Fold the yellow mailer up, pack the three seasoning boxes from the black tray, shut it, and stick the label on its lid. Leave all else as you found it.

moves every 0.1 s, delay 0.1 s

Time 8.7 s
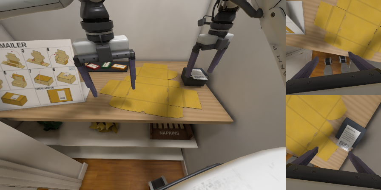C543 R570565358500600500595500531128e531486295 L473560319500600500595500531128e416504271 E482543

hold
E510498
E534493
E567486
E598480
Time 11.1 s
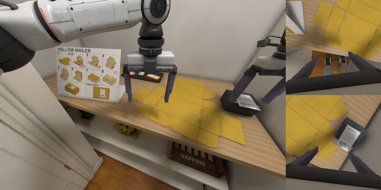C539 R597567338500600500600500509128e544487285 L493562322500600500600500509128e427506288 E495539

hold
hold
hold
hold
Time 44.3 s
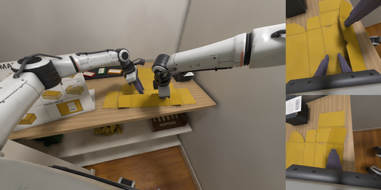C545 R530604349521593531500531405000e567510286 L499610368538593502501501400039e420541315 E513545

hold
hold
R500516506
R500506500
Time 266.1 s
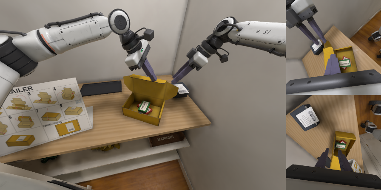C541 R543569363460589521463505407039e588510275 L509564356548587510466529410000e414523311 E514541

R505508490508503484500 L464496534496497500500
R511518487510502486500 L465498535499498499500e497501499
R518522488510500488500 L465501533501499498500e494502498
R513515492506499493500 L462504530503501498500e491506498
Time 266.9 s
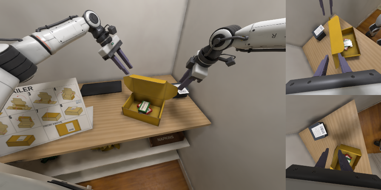C541 R550577358485591538466531411039e593500267 L475568382551586509466530411040e410528310 E514541

L474523523502498503500
L485516516
L493508508501499502500
hold
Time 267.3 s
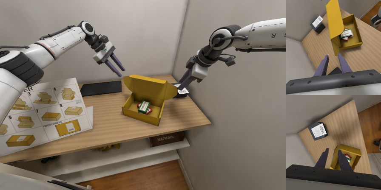C541 R550577358485591538466531411039e593500267 L465576390549587511466530411040e412531311 E514541

hold
hold
hold
Le500496500
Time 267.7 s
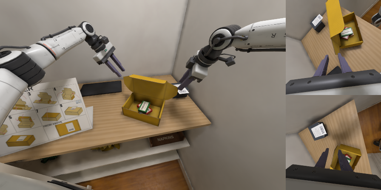C541 R550577358485591538466531411039e593500267 L465576390548587512466531411040e412531311 E514541

Le499491498
Le500489499
Le500489498
Le501490499
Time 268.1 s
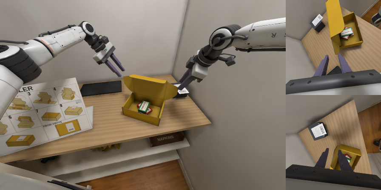C541 R550577358485591538466531411039e593500267 L465576391548587512466531411040e412526311 E514541

Le502490500
Le502490499
hold
hold
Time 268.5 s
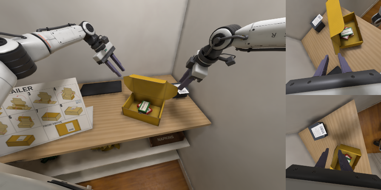C541 R550577358485592538466531411039e593500267 L465576390548587512466531411040e413523310 E514541

hold
hold
Re495493499
Re489487498
Re488488498
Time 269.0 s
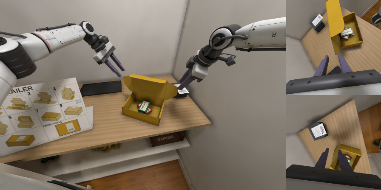C541 R550577358485591538466531411039e591497266 L465576390548587512466531411040e413523310 E514541

hold
hold
hold
hold
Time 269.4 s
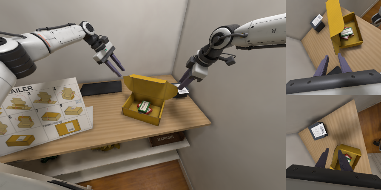C541 R550576358485591538466531411039e589495266 L465576390548587512466531411040e413523310 E514541

hold
R497512503e502509506 L505512499
R495524505e505519511 L511523499
R494530507e506524512 L512528499
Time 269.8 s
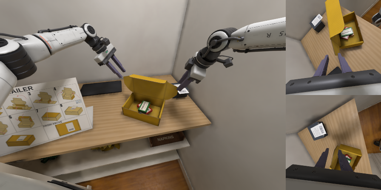C541 R549582359485592537466531411039e590500269 L467581390548587512466531411040e413525311 E514541

R494527506500500500494e505524511 L511525498500500499494
R495516499e504513505 L505516495
R496505494 L499506492
R496500491 L496500491
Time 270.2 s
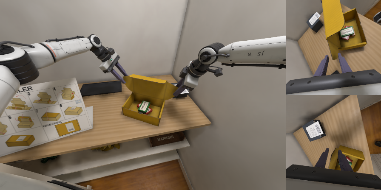C541 R547589359485592537466531411038e592506271 L470588388548587512466531411040e410527310 E514541

R497501491e506499496 L496500491
R497502492500500501494e507502497 L497501492
R497502492e506502497 L497501492500500500494
R497501491500500500494e504499497 L497501491
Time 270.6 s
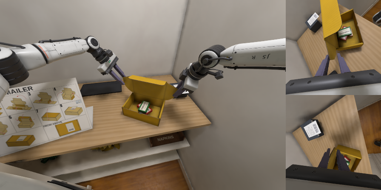C541 R545590355485591538466531411027e594506269 L468589384548587512466531411028e405526308 E514541

R497501492 L497501492500500500494
R498501495500500500494 L498501495
L499501498499501500494
R500501499499500500494 L500500500
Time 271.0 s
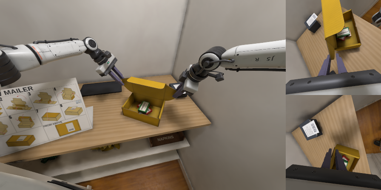C541 R544590353485591538465531411016e595505269 L467589382549587512466531411016e403526306 E514541

L501500500500500500494
R500500500500500500497
L500500500500500500497
R500500500500500500497
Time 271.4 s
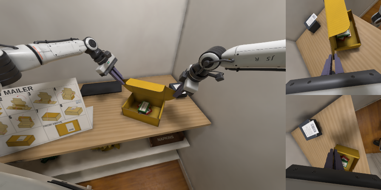C541 R544590353485591537465530411005e595505269 L468589382548587512466531411005e403526307 E514541

L500500500500500500497
L500500500
hold
R498501499501504501500 L500500499500496499500
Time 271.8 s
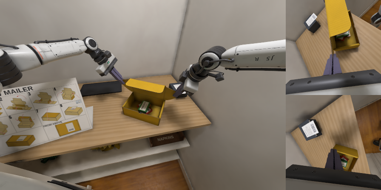C541 R545590353485592537465530411002e595505269 L468589382548587511466530411002e403526307 E514541

R496502496502511503504 L499501496499489497500
R495502493503515504500e501495496 L499502493499484495504
R494502492502516504500e503499497 L499502491499483495500e479495486
R494503493502516505500e502501499 L500502492498484495500
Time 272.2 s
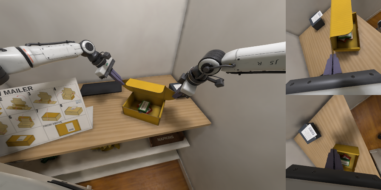C541 R543591351488589543446531421002e596503267 L467590380551584520487531406002e395526301 E514541

R494503493501516505500e501501500 L500502493497484496500
R493503493501516505500e500503502 L500502492497483495500
R492503494501516505500e497501503 L501502492497483496500
R491503495501516505500e493498503 L502502493497484496500
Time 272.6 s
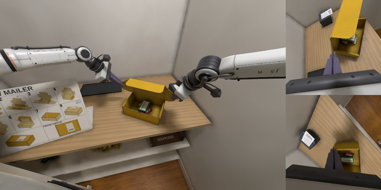C541 R541592348492587548426527438002e596504267 L467591376550581530514527405002e389524296 E514541

R491502496501516505500e489495504 L502502493497484496500
R491502496501516505500 L502502493497484496500
R491502495501516505500 L503501493497484496500e495499495
R491502496501516505500 L504501493497484496500e495504496
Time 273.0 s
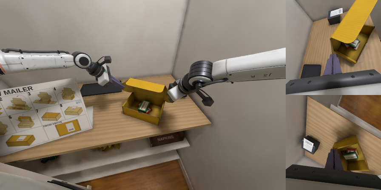C541 R537593346498586550411521460002e591501269 L468591373547579540539522411002e386522293 E514541

R491501498501517505500 L504501494497484495500e497504498
R490500499500517505500 L505501495496483495500e500500500
R490500499500516505500 L505500495496483496500e502499502
R491501499501516505500 L506500495497484496500e504497503
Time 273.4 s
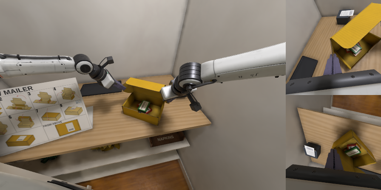C541 R533593345504586550402514484002e585500272 L470592371541578547562514423002e385523293 E514541

R491501500501517505500 L506501495497484496500
R491501501501516505500 L506500495497484496500
R491501501501516504500 L506500495497484496500
R491501501502516504500 L507500496498484496500
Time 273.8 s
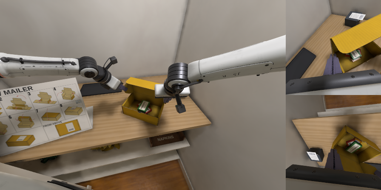C541 R530593345511586550401507510002e578501275 L473592368533578554580507440002e388521295 E514541

R491501502502515504500 L507500496498484496500
R491501502502515504500 L506500496498484496500
R492501502502515504500 L507500496498485496500
R493504499506511501500 L503505495502489495500e505501504
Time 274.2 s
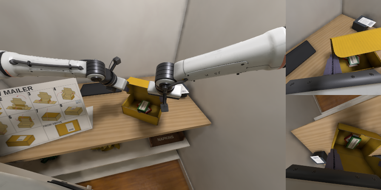C541 R526594346518586548406500534002e571502277 L476592367524577559592501462002e393521299 E514541

R495510495511505497500e477494501 L499510493509495494500
R497513493515501494500 L496512491514499494500
R498513492516500493500e476503504 L496512491515500494500
R499514493516500494500e480515509 L497513493515500495500
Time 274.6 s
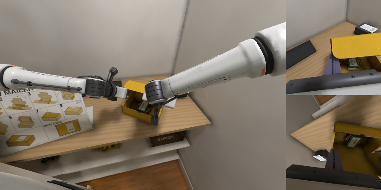C541 R524599343525573564407500537002e561501278 L475597363528562574594499465002e388529296 E514541

R499515495516501494500e482525513 L498514494515500495500
R499515496516501494500e482532514 L498514495515500495500
R499515496516500494500e482536513 L498514495515500495500
R499512496512500495500e486529509 L499509496510500496500
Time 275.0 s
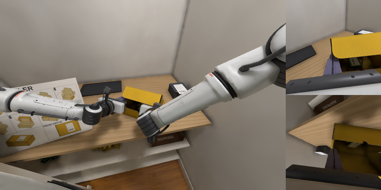C541 R523605341531553579407499537002e553514284 L474603360533539586594499465002e385543295 E514541

L500503498
R500502499501500500500 L500500500500500500500
hold
R500501500 L500500500
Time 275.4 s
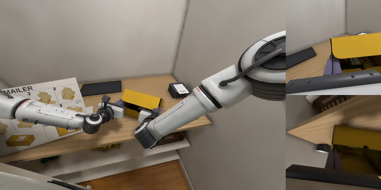C541 R523606341532549581407499537002e551517285 L474604360533535588594499465002e385545295 E514541

R500501500500500500520
hold
hold
hold
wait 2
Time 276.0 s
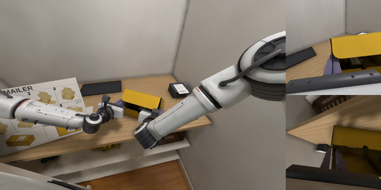C541 R523606341532549581407499537022e551517285 L474604360533536587594499465002e385544294 E514541

hold
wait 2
R498496494e504502501
R495491485e505502501
R493488479e508505502
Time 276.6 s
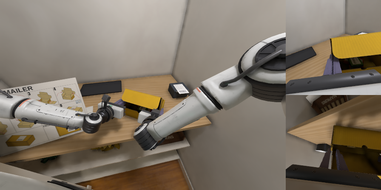C541 R522604338532549581407499537022e553518285 L474604360533536587594499465002e385544294 E514541

R492487478e507507502
R502491481e509504501
R517496486500500499528
R524489490498496498500
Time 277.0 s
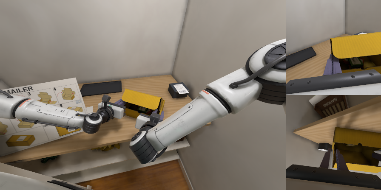C541 R523601329532549581407499537022e558519285 L474604360533536587594499465002e385544295 E514541

R522474491494490496500
R515466492492487495500
R509465495492486494500
R501466499493485493500e529464472
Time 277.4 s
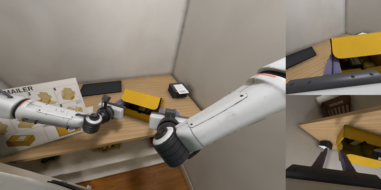C541 R530587326521555581402509519050e575503277 L474604360533536587594499465002e385544295 E514541

R494467502494485493500e522468472
R487469504494485494500e517475475
R482472507494485494500e512481480
R480476510495485494500e507486485
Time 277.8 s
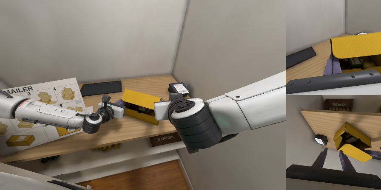C541 R525573328508561579402519494050e583491266 L474604360533536587594499465002e385544295 E514541

R477480511495484494500e504490489
R476483512494484494500
R477486513494484494500
R479489513494484494500
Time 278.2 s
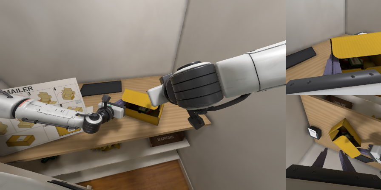C541 R515565333495568573409527469050e583488263 L474604360533536587594499465002e385544295 E514541

R481492512493485494500
R482495511493485494500
R485498511493485493500
R488501510493485493500
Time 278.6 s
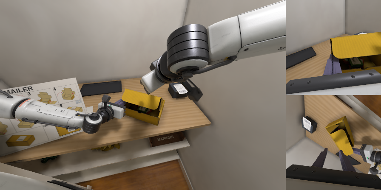C541 R507563338487576563421530446050e582490265 L474604360533536587594499465002e385544295 E514541

R490504508493485494500
R492507507493485494500
R494510507493485493500
R496515506493485493500
